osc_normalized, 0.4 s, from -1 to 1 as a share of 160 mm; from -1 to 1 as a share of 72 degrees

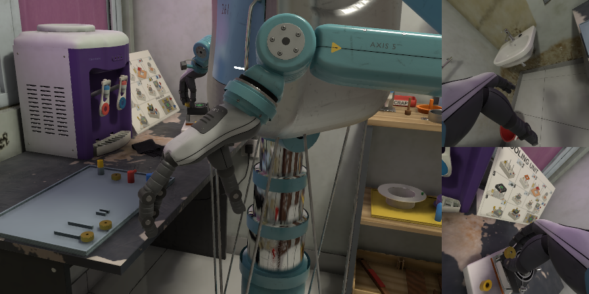R -16 -617 842, -1 0 -100, 8 -100 0, 28, tips 15 25 125, 24 68 126, 6 68 126. L 350 340 921, 0 0 -100, -100 0 0, 96, tips 15 12 123, 21 -106 124, 4 -106 125. Base. Camera 533 788 1163, -41 -86 -31, -90 43 2

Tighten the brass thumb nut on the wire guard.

[0.000, 0.001, 0.002, 0.003, -0.004, 0.006, 0.52, 0.000, 0.013, 0.000, -0.001, -0.019, -0.003, 0.000, -0.019, -0.004, 0.000, 0.000, 0.000, 0.000, 0.000, 0.000, -1.00, 0.000, 0.000, 0.000, 0.000, 0.000, 0.000, 0.000, 0.000, 0.000, 0.000, 0.000, 0.000]
